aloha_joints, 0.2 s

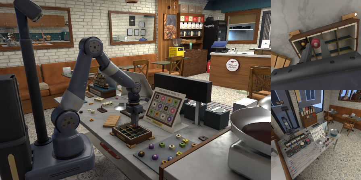R joints -10 31 100 0 49 -3, 453 67 64, 0 0 -100, 21 -98 0, 26. Torso joints 445. Base. Camera 19 -913 561, 40 88 -26, 91 -42 -3
[-0.166, 0.537, 1.737, 0.004, 0.863, -0.051, 0.24, 0.445, 0.000, 0.000, 0.000]

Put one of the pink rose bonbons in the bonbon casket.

[-0.164, 0.568, 1.747, 0.004, 0.823, -0.053, 0.22, 0.445, 0.000, 0.000, 0.000]
